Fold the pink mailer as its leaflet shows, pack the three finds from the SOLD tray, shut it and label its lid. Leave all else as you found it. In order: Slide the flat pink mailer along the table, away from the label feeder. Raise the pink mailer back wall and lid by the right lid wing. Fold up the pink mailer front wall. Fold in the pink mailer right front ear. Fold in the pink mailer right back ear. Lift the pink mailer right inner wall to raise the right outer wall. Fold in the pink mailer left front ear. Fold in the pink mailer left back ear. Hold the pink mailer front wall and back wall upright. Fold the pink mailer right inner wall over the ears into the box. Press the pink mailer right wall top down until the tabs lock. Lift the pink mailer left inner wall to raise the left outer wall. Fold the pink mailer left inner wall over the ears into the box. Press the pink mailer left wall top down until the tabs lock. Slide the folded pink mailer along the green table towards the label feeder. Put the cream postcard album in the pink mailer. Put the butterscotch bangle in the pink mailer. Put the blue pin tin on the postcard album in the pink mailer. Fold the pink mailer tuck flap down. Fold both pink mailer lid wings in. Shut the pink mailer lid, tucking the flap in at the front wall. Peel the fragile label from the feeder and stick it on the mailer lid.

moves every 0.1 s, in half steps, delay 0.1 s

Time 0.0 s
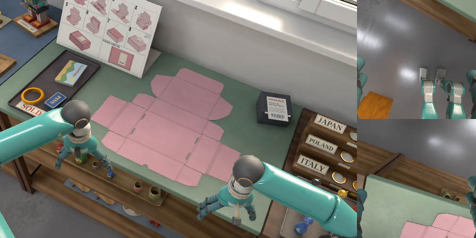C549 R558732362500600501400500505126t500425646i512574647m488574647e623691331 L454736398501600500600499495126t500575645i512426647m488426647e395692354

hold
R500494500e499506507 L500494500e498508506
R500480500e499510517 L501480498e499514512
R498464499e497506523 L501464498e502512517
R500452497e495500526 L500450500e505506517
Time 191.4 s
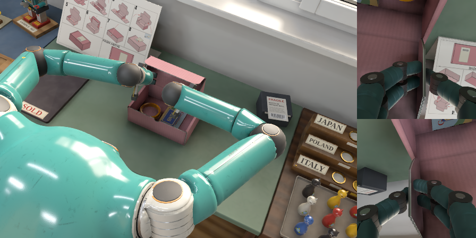C549 R541730467544565562420497560000t500490645i512503646m488507646e574680387 L496729489524565572404503529000t500514644i512500643m488499646e409700464

R489532476534500483500 L489530476534500483500e484534488
R489534479534500483500 L490530477535500484500
R492534481532500482500 L491530480534502486500
R494534482529498482500 L491530483531504486500
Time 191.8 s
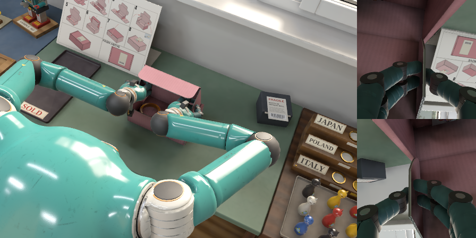C549 R539735463550541576419492558000t500490645i512503646m488507646e573689386 L493734484531542586405508530000t500514644i512500643m488499646e406708462

R497530485524496483500 L493526487529506490500
R499526489518494484500 L493524492525506494500
R500524490516494482500e492520501 L492520494522508497500
R502522491515494484500 L492518494520508498500
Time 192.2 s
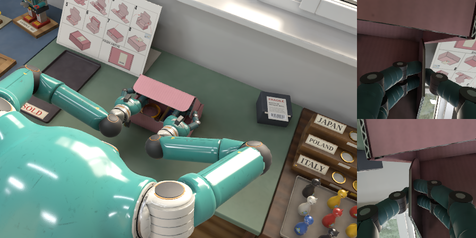C549 R537740459551520583416491554000t500490645i512503646m488507646e571698386 L491740482536520591407508535000t500514644i512500643m488499646e403715458

R502514494507496491500 L495512496512504497500
hold
hold
Rt500515493i500488494m500491496 Lt500483492i500511494
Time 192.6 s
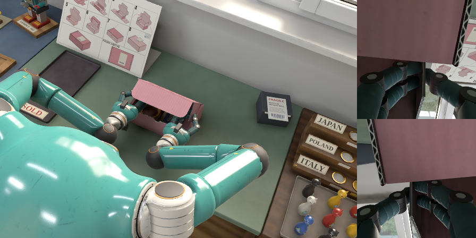C549 R537743458549511586414494550000t500490645i512504646m488507646e570700386 L490742481540511591408506539000t500514644i512500643m488498646e401717457

Rt500505498i500496498m500497499
Rt500499500i500501500m500501500
Rt500498500i500502500m500502500
Rt500497500i500503500m500503500
Rt500496500i500503500m500504500
R500500500501500498500t500490500i500514500m500510500
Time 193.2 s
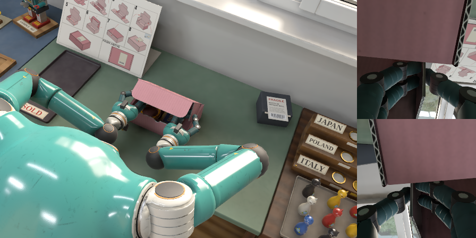C549 R538743458550511586414494551004t500487645i512507646m488510646e570700386 L490742481540511591408506539000t500514644i512500643m488498646e401717457

Rt500493500i500513500
Rt500495500i500510500m500507500
Rm500504500
R498500496 Li500512493
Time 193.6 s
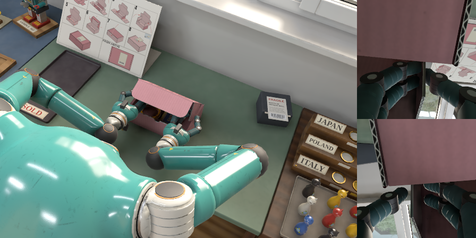C549 R538743458550511586414494551021t500480645i512519646m488518646e569701386 L490742481540511591408506539000t500514644i512500643m488498646e401717457

R488498473
R478496447
R475494435
R481494434499502504500e507534472
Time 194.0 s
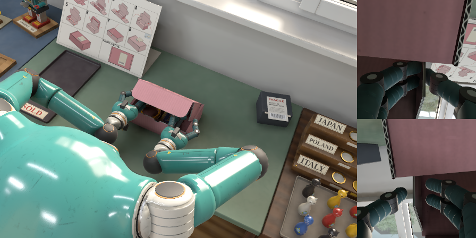C549 R535743452550511586414494550023t500479645i512520646m488520646e570702385 L490742481540511591408506539000t500514644i512500643m488498646e401716457

R524496440493514522500e532536434
R571496452486528540500t500495500i500505500m500505500e554508418
R574486471483534550500t500487500i500513500m500513500
R551478490482534555500t500482500i500517500m500517500
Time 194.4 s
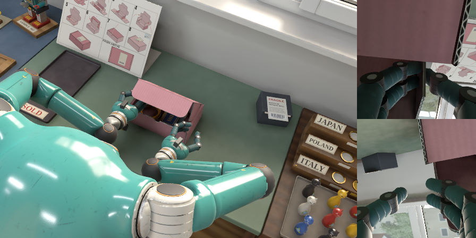C549 R540742439556524580421484560025t500479645i512521646m488521646e576707373 L490742481540511591408506539000t500514644i512500643m488498646e401716457

R532470505480536558500i500514500
R520464513478538559500
R516462518478538559500
R515462520477538561500e506470512
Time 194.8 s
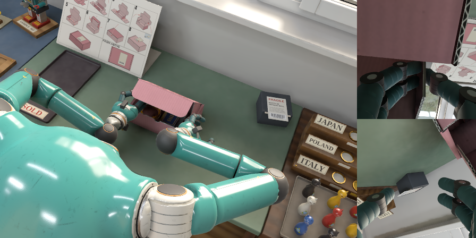C549 R549735439555563555457465583059t500461645i512537646m488537646e581701369 L490742481540511591408506539000t500514644i512500643m488498646e401716457

R502460520477536561500e505448522
R484458523478536559500e501432531
R463454527478538559500e493428541
R450452532478538559500e488436541
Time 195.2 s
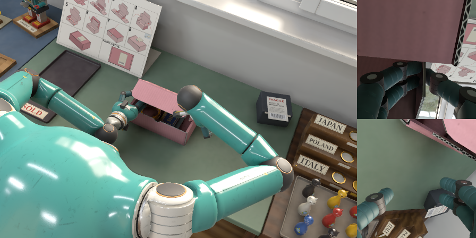C549 R547727443532590531498468595060t500461645i512538646m488537646e581688376 L490742481540511591408506539000t500514644i512500643m488498646e401716457

R442454531479536562500e481462541
R442454531480536561500
R438466533482532552500
R433476536486524540500
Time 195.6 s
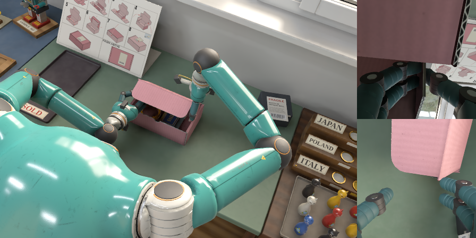C549 R534717450494599513535490593060t500461645i512538646m488537646e575683385 L490742481540511591408506539000t500514644i512500643m488498646e401717457

R421496542493512522500 Lt500484493i500513492
R410512546498504506500
R403522548
R407522546
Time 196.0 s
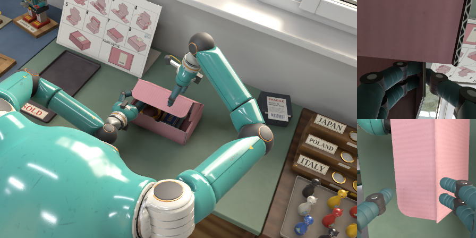C549 R519717458481598509543500590060t500461645i512538646m488537646e567685394 L490742481540511591408506539000t500514644i512500643m488498646e401717457

R433520539
R462520529
R480522519 L502500501
R488520516
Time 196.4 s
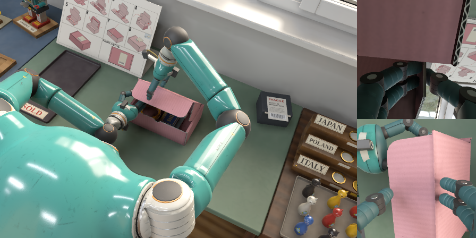C549 R503722468482598509543500590060t500461645i512538646m488537646e554686404 L490742481540511591408506539000t500514644i512500642m488498646e401717457

R493512509
hold
R500502500
hold
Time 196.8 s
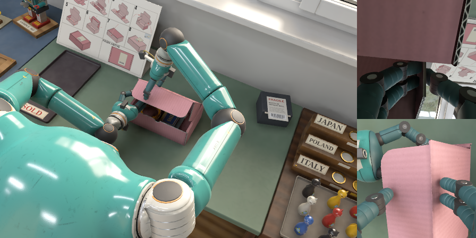C549 R502724469482598509543500590060t500461645i512538646m488538646e552687404 L490742481540511591408506539000t500514644i512500642m488498646e401717457

Lt500488495i500510494m500510495
Lt500496498i500503498m500503498
Rm500499501 Lt500501500i500499500m500499500
Lt500502500i500498500m500498500
Lt500503500i500497500m500497500
Lt500503500i500496500m500496500
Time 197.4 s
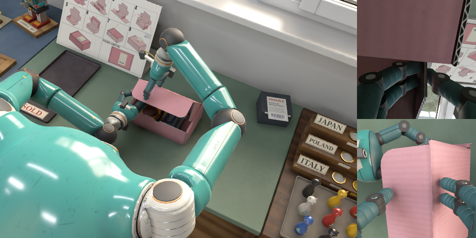C549 R502724469482598509543499590060t500461645i512538646m488538647e552687404 L490742481540511591408506539002t500517645i512499643m488497646e401717457

Lt500509500i500486502m500484500
Li500485503
Lt500504500i500487503
Rm500499500 Lt500498500
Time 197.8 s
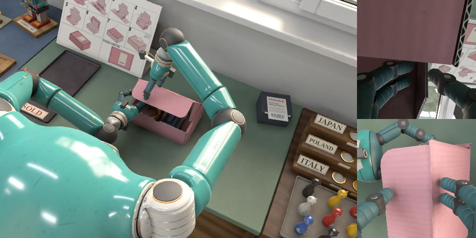C549 R502724469482598509543499590060t500461645i512538646m488538647e553687404 L491742481540511591408506539023t500525645i512486645m488484646e401717457

L497500495t500496501i500496502
L485498473i500498501
L473496448e489508494
L466494437
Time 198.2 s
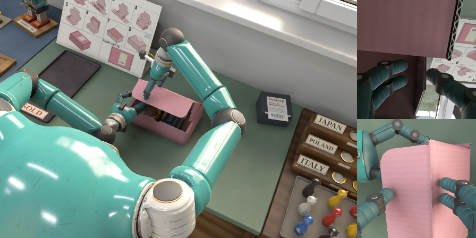C549 R502724469482598509543499590060t500461645i512538646m488538647e553687404 L487742475540511591408506540023t500521646i512481647m488481646e400718456

L461494443497502500500i500499500e472522483
L437498483482506501500e416494490
Rm500499500 L416496525465512503500e370436507
L428492545448520505500e367380517
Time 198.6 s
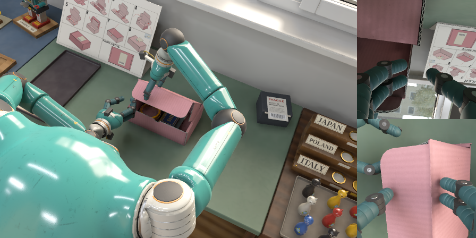C549 R502724469482598509543499590060t500461645i512538646m488538647e552686404 L474741471544524587410511543024t500521646i512480647m488480646e384714455

L455492544439524506500e389354514
L480486538439524506500e421360506
L492488532442522505500e450378499
L499490530443520504500e470398496
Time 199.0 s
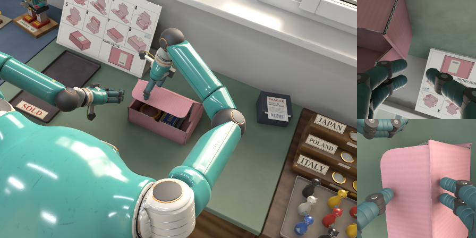C549 R502724469482598509543500590060t500461645i512538646m488538647e552687404 L469740479555558560418527550024t500521646i512480647m488480646e365685457

L505490527449518503500
L508498522456516504500
L509500520462514503500
L509502520463512504500
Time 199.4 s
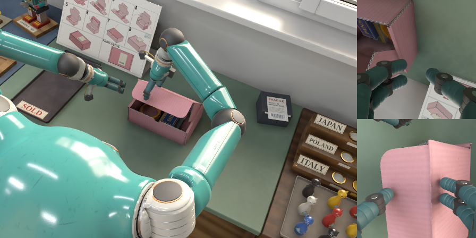C549 R502724469482598509543500590060t500461645i512538646m488538647e553687404 L470739483559574534422540549024t500521646i512480647m488480646e364674457

L511504521465512503500
L514506521465512503500e529512515
L514508521463514504500e530540516
L517510521459516503500e541550519
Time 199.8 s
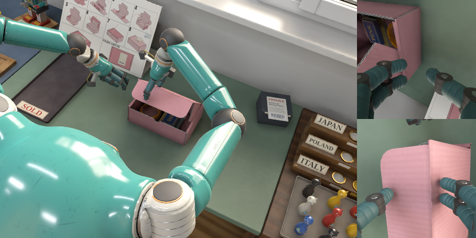C549 R502724469482598509543499590060t500461645i512538646m488538647e552686404 L473739488558581504425551543024t500521646i512480647m488480646e371673461

L520512523452518503500
L520510526452518503500
L513504516472510500500
hold
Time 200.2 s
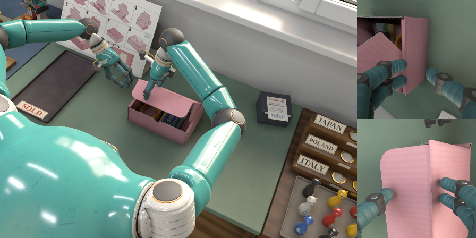C549 R502724469482598509543500590060t500461645i512538646m488538647e552686404 L477741492556579474429562534024t500521646i512480647m488480646e382681465

L498498499500500500500
hold
hold
R502500501m500498499 L526524493
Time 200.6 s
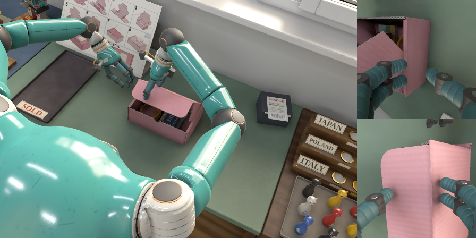C549 R502724469482598509543500590060t500461645i512538646m488539647e552686404 L477741492556579473429562534024t500521646i512480647m488480646e384682465

R502500501 L548544484
L540546485
R503500502m500498500 L519534492
L504526498
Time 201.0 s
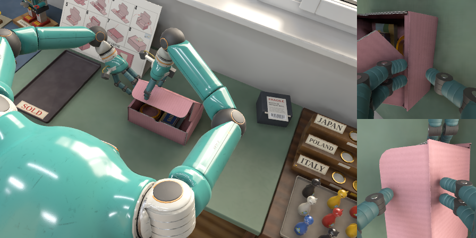C549 R502724470482598509543500590060t500461645i512538646m488537646e552686404 L484749489556579473429562534024t500521646i512480647m488480646e389687466

R502500501503500500500 L501520498
R503506502512500494500m500500501 L501524498
R505512504526500487500 L501528498i500502500m500502501
R503518500539502483500
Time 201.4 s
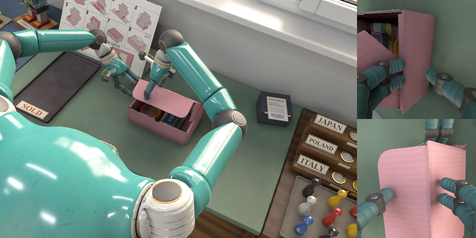C549 R502725470485598516543492590060t500461645i512538646m488537647e553687403 L484750489557577473430563534026t500521646i512477646m488478646e390689465

R501526498547502479500m500501500e537518473 L502526497i500504500
R501532498540500481500 Li500506500m500506500
R502534501528498487500 Li500507500m500507500
R504536511508500496500 Li500508500
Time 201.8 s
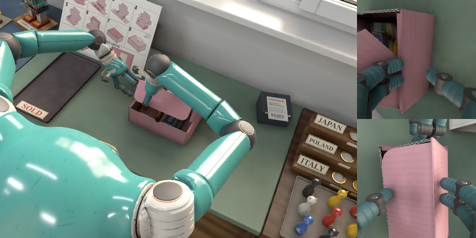C549 R503730470499590544540460582060t500461645i512538646m488538647e560691398 L484750489558577473431564534028t500521646i512476647m488476647e389690465

R509536520489500507500t500500501 Li500509499m500508499
R511534524480500509500 Li500509499m500509499
R511530521480500509500 Li500509499
R506526512491500505500m500498500 Li500510499m500510499
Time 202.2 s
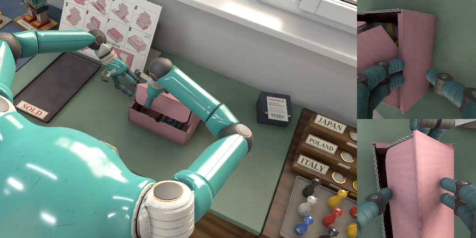C549 R504737473496592538541467585062t500460646i512538646m488540647e559694398 L484750489558577473431564534027t500521646i512477647m488477647e389690465

R502526501500500500500t500502500
R498524493504500498500t500504499i500498500 Li500511498m500510498
R496522489t500507499i500495500m500495500 Lm500510498
R497520490
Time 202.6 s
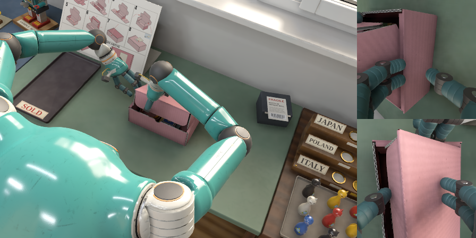C549 R504741472495592539541466585063t500459646i512538646m488541646e558696398 L484750489558577473431564534026t500521646i512478647m488478647e389690465

R499516494494500501500m500492500 Li500511498m500510498
R498512496493500502500
R500510497492500504500m500493500 Lm500511498
Rt500504500 Lm500511497
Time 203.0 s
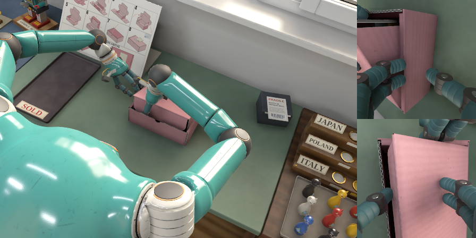C549 R503743471495593538541468585062t500461646i512537647m488542647e559698397 L485750489558577473431564534025t500521646i512479647m488479647e389690465

Rt500504499 Li500511498
R500506500 Lm500511497
Li500512497
hold
Lm500511497
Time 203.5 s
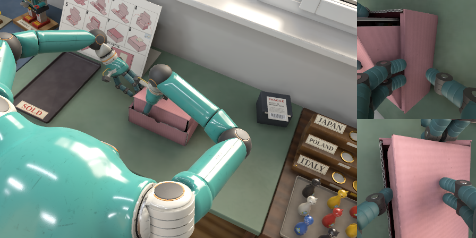C549 R503743470495593537541469585062t500461645i512537647m488543647e559698397 L485750489558577473431564534025t500521646i512479647m488479647e390690466

R498508499
R497510485500502497500t500503500i500498500m500494500
R495516468502502491500t500499500i500501500m500496500 Li500512497m500511497
R498524458495502491500t500498500i500502500m500496500e507504495
R502530456489502494500t500496500e508504493
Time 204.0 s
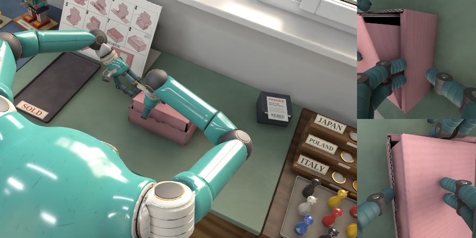C549 R502745465500593538541466585063t500461645i512539647m488544647e560699396 L485750489558577473431564534024t500521646i512479647m488480647e390690466

R505532461490502497500 Li500512497m500512497
R506532469m500494500
R506526482496502502500m500493500
R505520491m500493500
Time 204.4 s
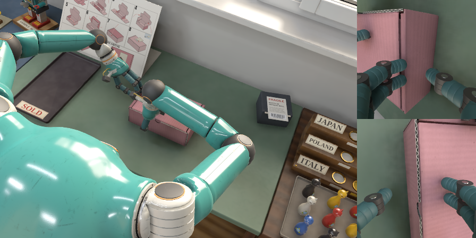C549 R503751458501594535541468585065t500459645i512540647m488543647e562701393 L485750489558577473431564534024t500521646i512480647m488480647e390690466

Rm500492500
R504512498 Li500513497
Rm500490500 Lm500512496
Rm500489499
R504508498m500488499 L494526501
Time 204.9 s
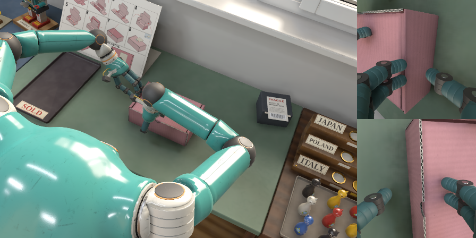C549 R503751458501593536541467585066t500459645i512540647m488544647e562702393 L485750489558577473431564534024t500521646i512480647m488480647e390689466

R504492498m500487499 L494508501e503486502
R507472498m500487500 L492486501
R523440490 L482466506
R541420477t500504500i500496500m500495500 L472450513i500499500m500497501
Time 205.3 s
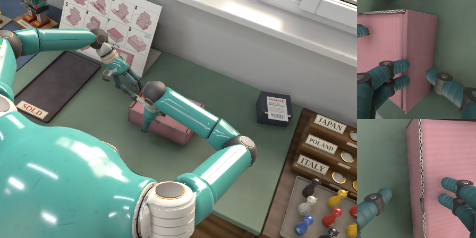C549 R504749457501594534541468585061t500459645i512540647m488534646e563700393 L484749489556578473430563534017t500521646i512487645m488487644e389687466

R562428473501498498500t500512500i500488500m500491500 L449442523i500491502m500491503
R577450480505496497500t500512500i500488500m500489500 L438444530502500504500t500502499i500488502m500489503
R587476490508496496500t500512500i500488500m500490501 L472466526511500521500t500510500i500483502m500484502
R597494497509494495500t500512500i500488500m500496501e556482432 L516492518520500539500t500518500i500478501m500479501e555454518
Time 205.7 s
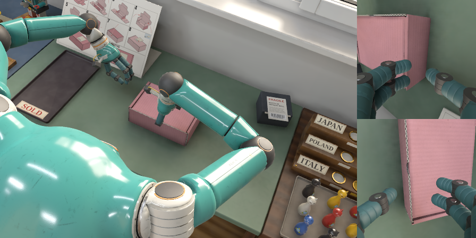C549 R516733452502593536540466585043t500468645i512531647m488525646e573692385 L474737494555579474429561534021t500521646i512484646m488483646e383681465

R605504499511494493500t500505500i500494500m500497500e553484427 L543504513527500547500t500524500i500474500m500474500e588454521
R607504500513494493500t500505500i500494500e546488422 L544506512527500547500t500527500i500472500m500472500e596462514
R604502501513492493500t500502499i500498499m500496499e539488421 L527502508518500529500t500525500i500473500m500473500
R602504499513492493500t500509497i500493498m500492498e534488425 Lt500528500i500472500m500472500
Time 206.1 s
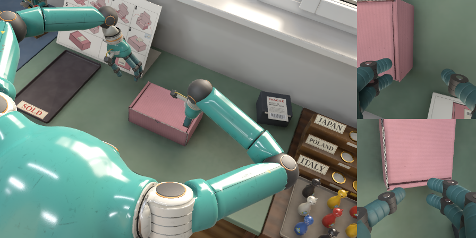C549 R541732452505589546533456583026t500478645i512521647m488520646e586688365 L481736498525596491414526543081t500550646i512452647m488452647e401670468

R602504499513494493500t500502500i500498500m500499500e529486428 Lt500519500i500479499m500479499
R602504499513494493500t500507498i500494498m500496498 Li500487499m500487499
R604502501513494493500t500497502i500502501m500504501 L501500498500500500500t500506499
R605504499513494493500i500502501 Lt500504499
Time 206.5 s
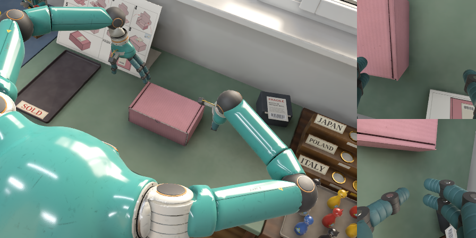C549 R564732451507584554526446580015t500483644i512516645m488515645e591685350 L481736498524597493413525543126t500572646i512427647m488427646e401670468

R604502498513494493500 Lt500502499
R604502498513494493500
R604504501513494493500
R604504501513494493500
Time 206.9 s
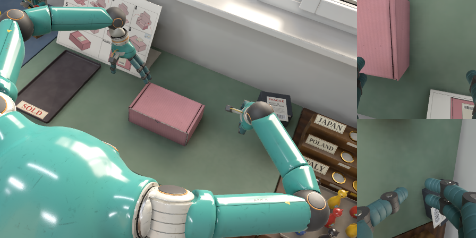C549 R584732451508578561520438576022t500480646i512519647m488519646e592683342 L481736498524597493413524543126t500575645i512426647m488426646e401670468

R605502499513494493500
R605502499513492493500e501498483
R604504501513492493500e499504494
R597502500513494493500
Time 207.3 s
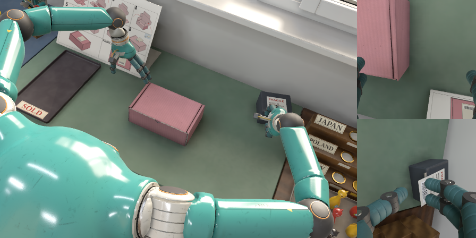C549 R607732451509572569513430571022t500480646i512519647m488519646e593682337 L481736498524597493413524543126t500575645i512426647m488426646e401671469

R560502499
hold
R502500501501500498500
hold
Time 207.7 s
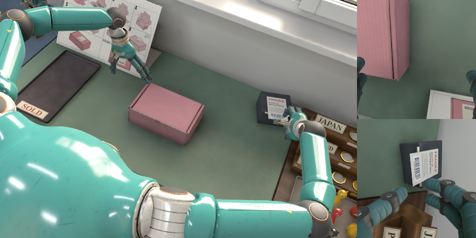C549 R620732451509567574509426567022t500480646i512519647m488519646e592685337 L481736498523597493413524543126t500575645i512426647m488426646e401670468

hold
hold
hold
R497502500
hold
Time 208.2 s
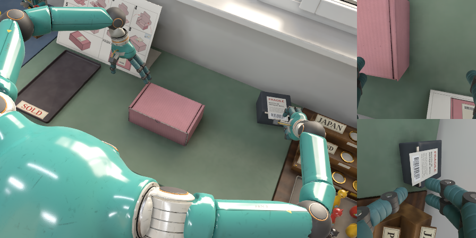C549 R620732451509567574508426566022t500480646i512519647m488519646e592685337 L481736498524597493413524543126t500575645i512426647m488426646e401670468

hold
hold
R500542526521498499500
R500580548544498496500
R503588551547500496500
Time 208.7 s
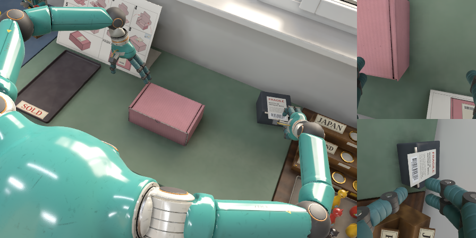C549 R620735453509562578507422562022t500480646i512519647m488519646e592688338 L481736498524597493413524543126t500575645i512426647m488426646e401670468

R508564547541500494500t500502500i500498500m500499500
R508546542532502495500t500505500i500495500m500496500
R506532538522502497500t500505500i500495500
R504516531512502497500t500505500i500495500m500495500
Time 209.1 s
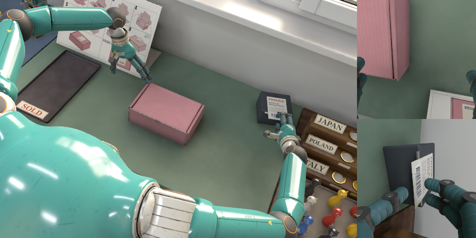C549 R621749464509536593504407536019t500481646i512517647m488518646e583715344 L481736498524597493413524543126t500575645i512426647m488426646e401671468

R500508523t500505500i500494500m500495500
R501502511t500505500i500494500m500495500
R500500503500500500500t500505500i500494500m500495500
R500500500t500505500i500494500m500495500
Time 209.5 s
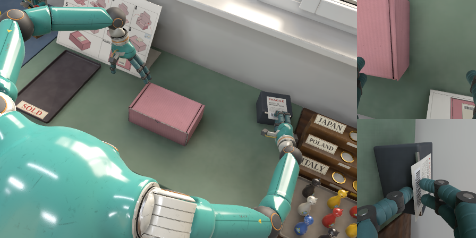C549 R622751469511531594503405531005t500488646i512510647m488512646e578720350 L481736498524597493413524543126t500575645i512426647m488426646e401670468

Rt500505500i500495500m500495500
Rt500504500i500499499m500495500
Rt500502499i500497499m500499500
Rt500508495i500492496m500495497
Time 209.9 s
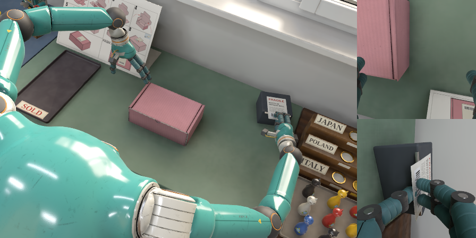C549 R622751469510531594503405531000t500492646i512508647m488508647e578720350 L481736498524597493413524543126t500575645i512426647m488426646e401670468

Rt500513493i500487495m500490495
Rt500516491i500485493m500488494
Rt500515493
hold
